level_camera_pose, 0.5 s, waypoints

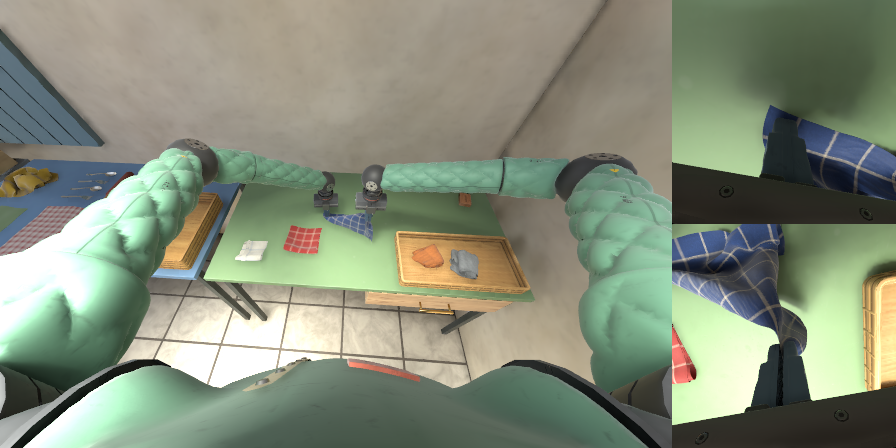R 128 704 568, 1 100 0, 100 -1 -6, 2. L -47 852 714, 0 100 0, 100 0 2, 0. Base. Head 0 52. Camera 1666, 0 80 61, 100 0 0
R532676392501600500600499494002 L488713428500600500600500502000 B500500500 E500500

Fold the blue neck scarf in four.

R529687380501600500600499494000 L488714429500600500600500503000 E501500
